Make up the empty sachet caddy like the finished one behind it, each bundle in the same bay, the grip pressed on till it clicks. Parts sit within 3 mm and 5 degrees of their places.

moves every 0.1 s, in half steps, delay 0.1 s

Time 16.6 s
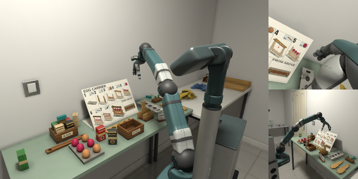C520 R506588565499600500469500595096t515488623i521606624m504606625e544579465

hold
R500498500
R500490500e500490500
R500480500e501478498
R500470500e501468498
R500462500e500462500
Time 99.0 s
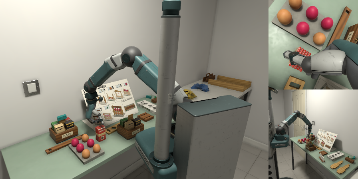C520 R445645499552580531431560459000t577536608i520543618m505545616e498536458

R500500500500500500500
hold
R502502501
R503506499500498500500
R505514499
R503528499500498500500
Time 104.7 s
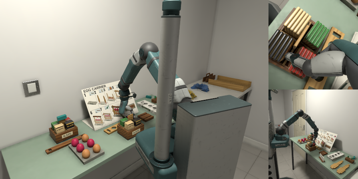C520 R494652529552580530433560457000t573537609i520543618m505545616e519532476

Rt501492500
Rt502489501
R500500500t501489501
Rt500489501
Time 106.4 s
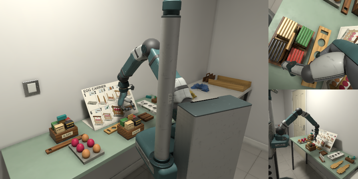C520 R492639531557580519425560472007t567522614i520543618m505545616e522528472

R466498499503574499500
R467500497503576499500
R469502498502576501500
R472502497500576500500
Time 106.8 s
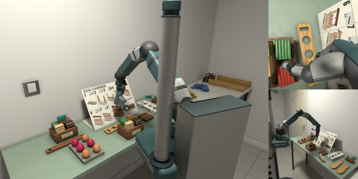C520 R486638530560579487422561515007t566522614i520543618m505545616e519531474

R474504496500576500500
R476502497502576501500
R477502496502576501500
R475502495502574501500
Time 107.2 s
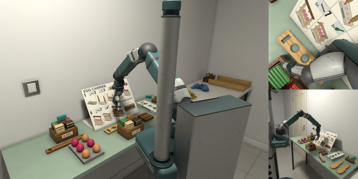C520 R479639529544579458443561555007t566522614i520543618m505545616e518533475

R476504493500572500500
R478502494500570500500
R482502494500556500500
R487500495502538501500
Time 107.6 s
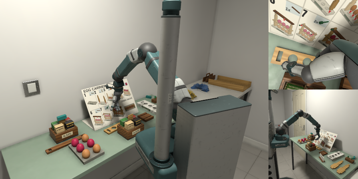C520 R473639527516579441480561577007t566522614i520543618m505545616e517533475

R492500498502520501500
R498500499
hold
hold
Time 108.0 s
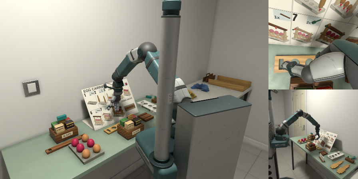C520 R471639526505580440494560580007t566522614i520543618m505545616e517532474

hold
B500500493
B500500481
R502500501 B500500466
R503500502 B500500454
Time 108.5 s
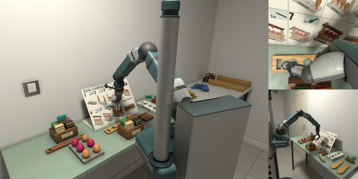C520 R473639528503580440495560580007t566522614i520543618m505545616e519532475

B500500443
R502500501 B500500435
R502500501500502500500 B500500429
B501500425
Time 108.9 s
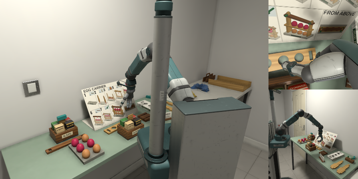C520 R494639540494580440508560580007t566522614i520543618m505545616e530532480

B501500424
B501500426
B501500431
B501500438
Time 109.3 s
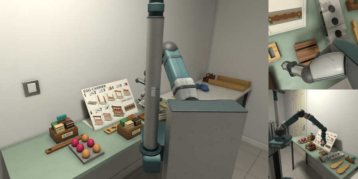C520 R526639552480580443527560575007t566522614i520543618m505545616e547532485

B501500447
B501500459
B501500472
R497500501 B500500486
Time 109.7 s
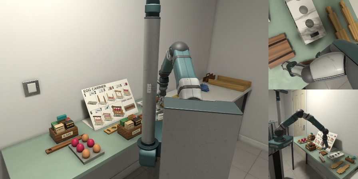C520 R548639555472580447538560571007t566522614i520543618m505545616e560532486

R496500500500498500500 B504500496
B513500502
R499500502 B524500502
B535500499
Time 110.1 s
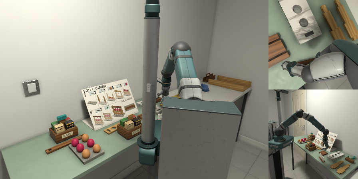C520 R553639556470580448539560570007t566522614i520543618m505545616e562532488

B546500498
B555500499
B560499500
B564499502
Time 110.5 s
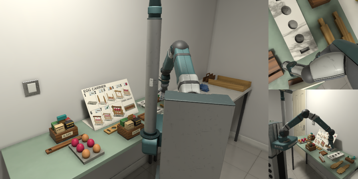C520 R554639572471580447538560570007t566522614i520543618m505545616e565532506

B566499504
B566500505
B562499505
B556499505
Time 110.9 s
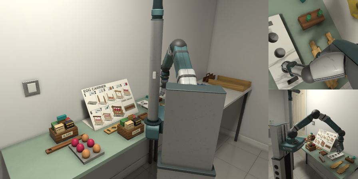C520 R558639603472580447537560571007t566522614i520543618m505545616e569532534

B550499505
B541499506
B530499505
B518499504
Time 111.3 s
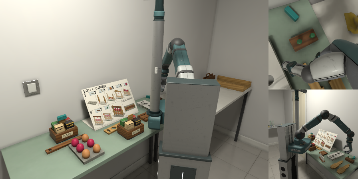C520 R561640625473580446536560571007t566522614i520543618m505545616e573532556

hold
hold
hold
hold
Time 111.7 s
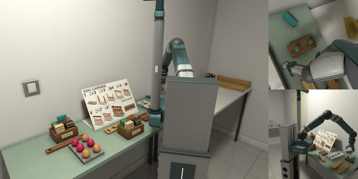C520 R561639629473580446536560571007t566522614i520543618m505545616e573532560

hold
R494504510500516500500 B500500500
R486508520500536500500
R476514532500554500500
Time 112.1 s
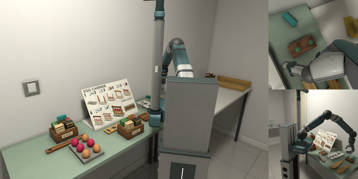C520 R560640629471580448539560570007t566522614i520543618m505545616e573533560

R470518540500566500500
R466518543500574500500
R464518542500576500500
R463520543502576501500
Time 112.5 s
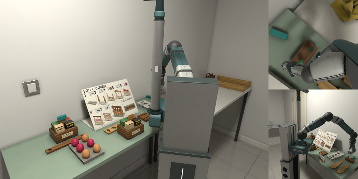C520 R553643638450580466566560544007t566522614i520543618m505545616e570538564

R462520545502576501500
R460520544500576500500
R460520544500578500500
R460522544500576500500
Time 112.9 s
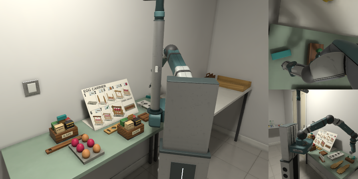C520 R544647649440580498580560502007t566522614i520543618m505545616e566545569

R460524544500574500500
R465536535502566501500
R473546526502552501500
R485552514500530500500
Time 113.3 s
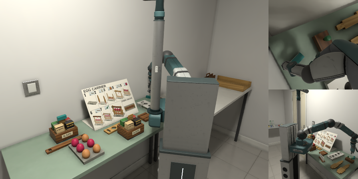C520 R536653659448580529570560461007t566522614i520543618m505545616e560557573

R495550504500512500500
R500532500
hold
hold
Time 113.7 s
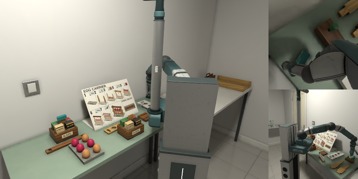C520 R534663661452580536564560451007t566522614i520543618m505545616e558565575

hold
R502500501t501507500i500500499
Rt500517500
hold
Rt499511500
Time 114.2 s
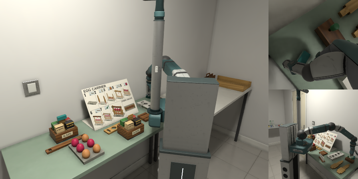C520 R534663661452580536564560452004t567525614i520543618m505545616e558565575

hold
hold
hold
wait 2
R501514498t501500500
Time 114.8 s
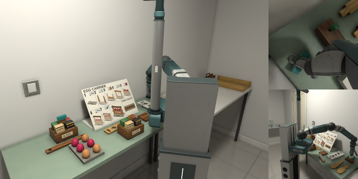C520 R534663661452580536564560452000t566539614i520543617m505545616e558565575

R504526498
R504534500
R505532503
R503520502
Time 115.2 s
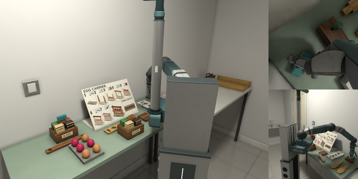C520 R535668661452580536564560452000t567539614i520543617m505545616e558568576

hold
hold
Rt491508501
hold
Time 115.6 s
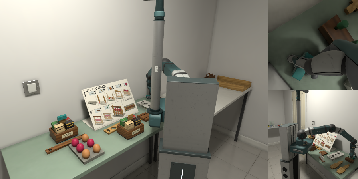C520 R535670661452580536564560452000t567539614i520543617m505545616e558570577

Rt491508501
Rt492504501
R500500500t492503501
Rt492503500
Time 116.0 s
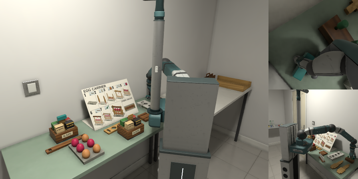C520 R535670661452580536564560452000t556547616i520544618m505545616e558570577

Rt492504500i500498500
Rt492505500
Rt493506500i500497499
Rt495505500i500498499
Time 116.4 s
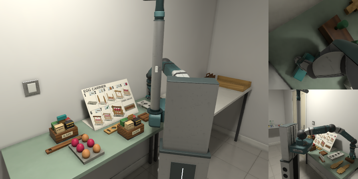C520 R535670661452580536564560452000t554547615i520543618m505545616e558570577

Rt496505499
hold
R500498500
R500484500
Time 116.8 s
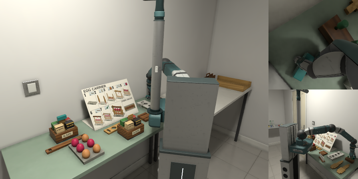C520 R535670661452580536564560452000t555547615i521543618m505545616e558570577

R500466500
R499448495500496500500
R498436487500490500500
R492426465500472500500
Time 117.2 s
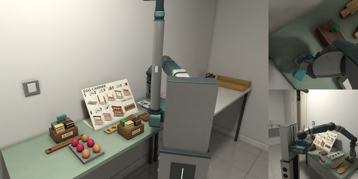C520 R535662660451580535565560453000t555547615i521543618m505545616e558565575

R486424441500452500500
R480432419500436500500
R478446408498428499500
R474460406498424499500
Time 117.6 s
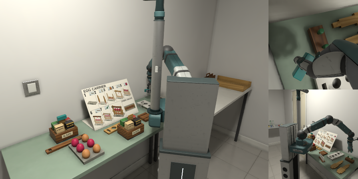C520 R531647646442580515577560481000t555547615i521543618m505545616e559546567

R476470407500424500500
R473478408500424500500
R472482409498424499500
R471486411498424499500
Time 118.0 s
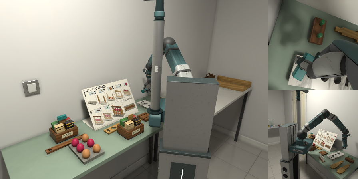C520 R526641624443580482576560525000t555547615i521543618m505545616e558531556

R471488411498422499500
R470486413500422500500
R471484416500424500500
R471484416498424499500
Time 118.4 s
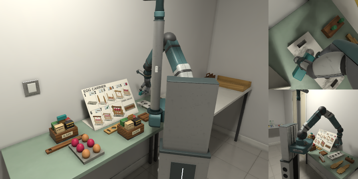C520 R520638604462580454550560563000t555547615i521543618m505545616e556523546

R468486416498424499500
R466486420500424500500
R468484421500424500500
R467482422498424499500
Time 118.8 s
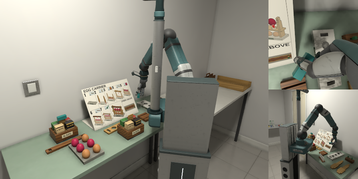C520 R515635585493580441508560580000t555547615i521543618m505545616e554517537

R467484422498424499500
R466484424500424500500
R466484424500424500500
R467486425500426500500
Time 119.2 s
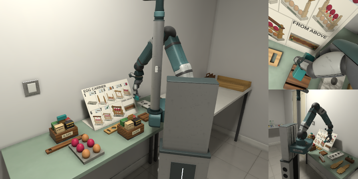C520 R509631569527580447464560572000t555547615i521543618m505545616e552514528

R467490425500426500500
R468490423498424499500
R471492423498424499500
R473496424500424500500
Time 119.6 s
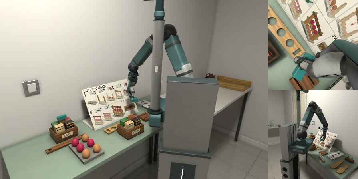C520 R503629553552580469431560541000t555547615i521543618m505545616e550511520

R476500423500424500500
R479502421500426500500
R480504419500426500500
R482508420500428500500
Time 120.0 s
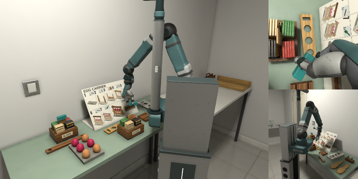C520 R499629537560580502420560497000t555547615i521543618m505545616e548510512

R486510425500432500500
R489510440500444500500
R492506458500460500500
R496504479500480500500
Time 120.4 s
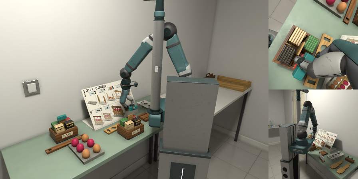C520 R496631524552580529430560462000t555547615i521543618m505545616e547509505

R500502493
hold
hold
R491504481498498499500
R480510463498494499500
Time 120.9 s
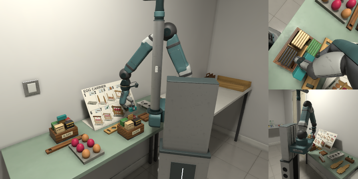C520 R496632522551580532432560458000t555547615i521543618m505545616e547509504

R481514466500494500500
R489518480
R497518494
R501518498
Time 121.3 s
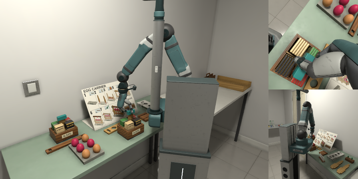C520 R492635516550580533434560456000t555547615i521543618m505545616e543511503

R501518498
R501516498
R501508498
hold
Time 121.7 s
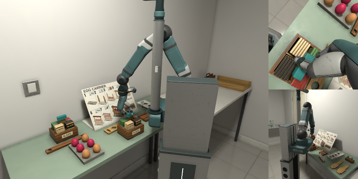C520 R492638515550580533434560456000t555547615i521543618m505545616e540512503

hold
hold
R500500500t506491501i500500499
Rt506489501
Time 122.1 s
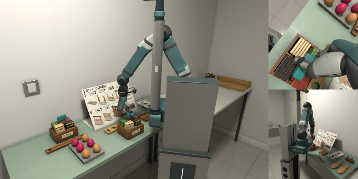C520 R492639515550580533434560456000t555547615i521543618m505545616e540512503

Rt506489501
Rt505496500i500501501
Rt504503498i500502501
Rt504506497i500501501
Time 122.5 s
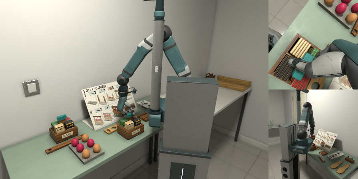C520 R492639515550580533434560456000t563536616i521543618m505545616e540512503

Rt504505496
Rt504504496i500498500
Rt505502496
Rt504501497i499497499
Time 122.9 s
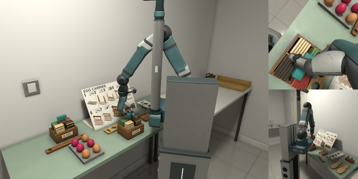C520 R492639515550580533434560456000t568543611i521543618m505545616e540512503

hold
Ri500499499
R500496500t499498502i500501500
R500478500t497497504i501502500
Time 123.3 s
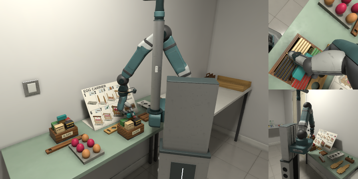C520 R492639515550580533434560456000t571543609i520541617m505545616e540512503

R502462501t496497504
R508460498t496498503
R517468491t498498502
R529484482t499499501
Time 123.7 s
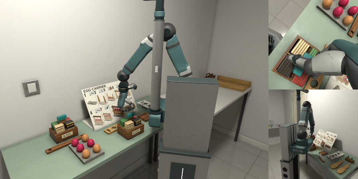C520 R493632515550580533433560456000t567540613i521543617m505545616e545510502

R538498478
R530510485
R516520493
R504522498
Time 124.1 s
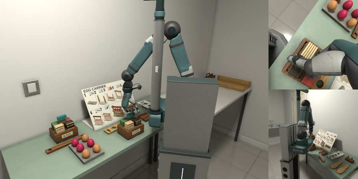C520 R500632511550580533433560456000t566539614i521543617m505545616e550507500

R501520498
R501518498
R503520499m500503503
R503524502m499508506
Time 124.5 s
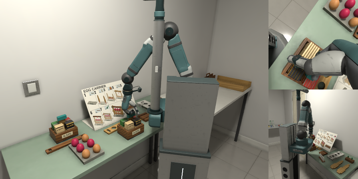C520 R500635511549580534433560456000t566539614i521543617m505539612e548508500

R507526504m498516511
R510524503m496523514
R511522504499500495500m496524515
Rm496525515
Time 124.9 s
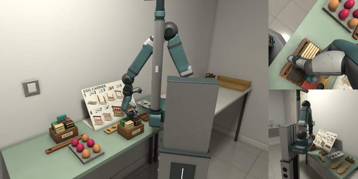C520 R499636511547581534432558456000t566539614i521543617m506536611e547509500

Rm498525515
Rm501525514
R510524503m502525514
R510526503m504524513
Ri499501501m503524513
